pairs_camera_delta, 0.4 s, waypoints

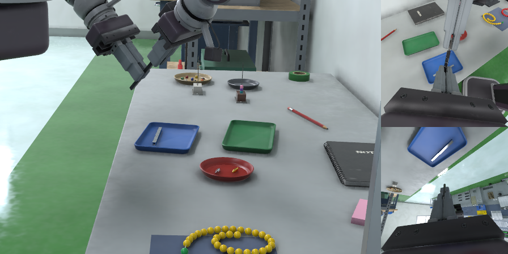R -63 -136 1173, -50 49 72, -65 33 -68, 5. L -102 -111 1222, 58 80 -16, -65 34 -68, 6. Camera 1201, 3 -95 -30

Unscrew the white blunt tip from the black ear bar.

R: position x=+0 y=+0 z=+0 rotation rx=+0.0 ry=+0.1 rz=+0.0 grip=+15 | L: position x=+0 y=+0 z=+0 rotation rx=+0.0 ry=+0.1 rz=+0.0 grip=-6
